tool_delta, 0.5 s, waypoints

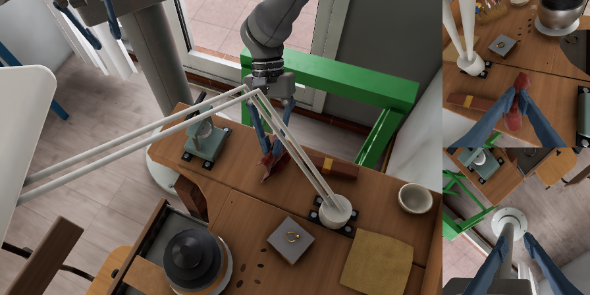R -304 490 553, 0 100 0, -84 0 -54, 30. L 36 664 353, 1 75 -66, -93 26 27, 2. Camera 731, -10 87 48, 99 11 0

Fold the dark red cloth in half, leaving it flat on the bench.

R500500500500500500540 L494512507507497514498
